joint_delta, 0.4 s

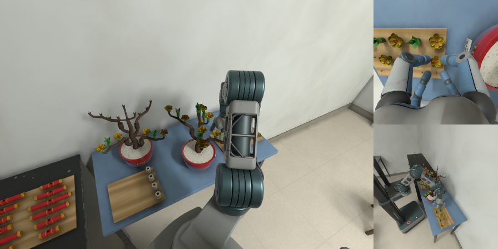R joints 86 -36 36 101 4 41 -80, 323 -497 70, -2 -7 -100, 89 46 -5, 40, tips 0 -30 158, 29 0 157, 0 29 158, -29 0 158. Torso joints 593. Base. Head -45 44. Camera -2 105 790, 51 -51 -69, -71 -71 0

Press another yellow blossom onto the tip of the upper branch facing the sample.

R497505537499498463502498t500503500i498500500m500498500r502500500 B500500500
